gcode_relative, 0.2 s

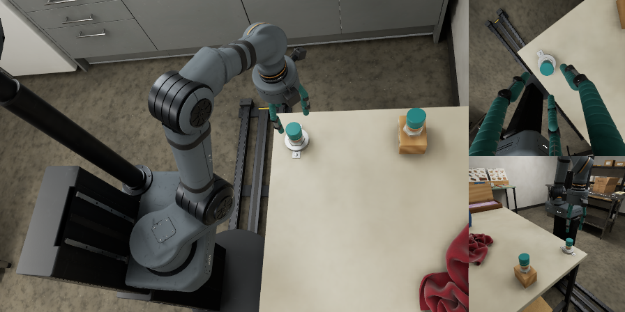R 340 359 172, 0 0 -100, 99 15 0, 77. Base. Camera 522 -160 1116, -30 37 -88, 95 10 -28

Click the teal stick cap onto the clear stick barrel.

M2
